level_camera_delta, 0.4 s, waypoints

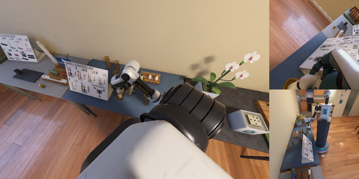R -121 565 368, -1 100 0, -100 -1 1, 14, tips 10 26 124, 20 65 125, 6 45 69, -10 42 62, -21 41 56. Base. Head -44 57. Camera 1547, 0 84 54, 100 0 0

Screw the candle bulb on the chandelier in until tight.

R500500500500500498506t507496500i495506500m500500499l500500500 B500500500 E499500
